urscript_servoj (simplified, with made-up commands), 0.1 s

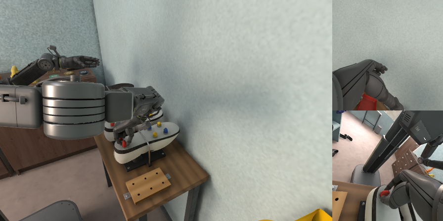R joints 99 52 -121 90 132 -80 -117, 435 -256 136, 0 0 -100, -78 63 0, 3, tips 13 28 104, 13 50 105, 6 36 60, -8 34 53, -17 33 48. L joints -4 39 4 134 38 -37 96, 497 202 301, 51 -85 -9, -86 -52 2, 81, tips 13 10 103, 18 -89 104, 3 -89 105, -11 -90 102, -24 -88 86. Torso joints 750. Base. Camera 238 -736 592, 53 66 -53, 79 -61 3
right: servoj([1.7304, 0.9026, -2.1156, 1.5623, 2.3070, -1.4010, -2.0416])
right: rq_move(246)
right: set_thumb([0.013, 0.028, 0.104])
right: set_index([0.013, 0.050, 0.105])
right: set_middle([0.006, 0.036, 0.060])
right: set_ring([-0.008, 0.034, 0.053])
right: set_little([-0.017, 0.033, 0.048])
left: servoj([-0.0681, 0.6782, 0.0744, 2.3469, 0.6583, -0.6496, 1.6838])
left: rq_move(0)
left: set_thumb([0.013, 0.010, 0.103])
left: set_index([0.018, -0.089, 0.104])
left: set_middle([0.003, -0.089, 0.105])
left: set_ring([-0.011, -0.090, 0.102])
left: set_little([-0.024, -0.088, 0.086])
set_torso([0.750])
set_base([0.000, 0.000, 0.0000])

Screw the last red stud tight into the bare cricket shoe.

right: servoj([1.7722, 1.0495, -2.1468, 1.6809, 2.3403, -1.1462, -1.6928])
right: rq_move(255)
right: set_thumb([0.016, 0.054, 0.091])
right: set_index([0.018, 0.025, 0.092])
right: set_middle([0.006, 0.036, 0.057])
right: set_ring([-0.008, 0.034, 0.051])
right: set_little([-0.017, 0.033, 0.047])
left: servoj([-0.0644, 0.6792, 0.0765, 2.3511, 0.6589, -0.6566, 1.6875])
set_torso([0.748])
set_base([0.000, 0.000, -0.0002])
